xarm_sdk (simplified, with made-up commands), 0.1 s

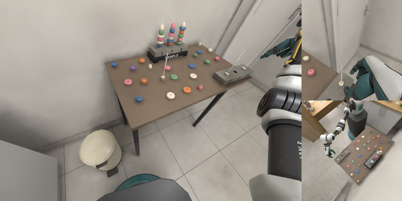R 576 -736 150, 43 20 -88, 42 -91 0, 22, tips 15 21 124, 16 72 126, 6 43 74, -10 40 66, -21 39 59. Base. Head -14 37. Camera 206 -27 409, 59 -19 -79, -24 -97 6
arm.set_servo_cartesian([575.8, -735.6, 150.4, 179.9, -28.0, 25.2])
arm.set_gripper_position(192)
arm.move_thumb(15.2, 21.1, 124.4)
arm.move_index(15.6, 72.3, 125.7)
arm.move_middle(5.8, 43.3, 74.3)
arm.move_ring(-9.7, 40.0, 65.8)
arm.move_little(-21.2, 39.2, 59.2)
base.move(0.0, 0.0, 0.0)
head.move(-14.2, 36.7)

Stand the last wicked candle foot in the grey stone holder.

arm.set_servo_cartesian([569.1, -707.2, 182.0, 180.0, -26.0, 29.9])
arm.move_thumb(15.4, 20.9, 124.4)
arm.move_index(15.5, 72.3, 125.6)
arm.move_middle(6.2, 43.5, 73.8)
arm.move_ring(-9.7, 40.0, 65.9)
arm.move_little(-21.4, 39.2, 59.0)
base.move(0.1, -0.1, 0.0)
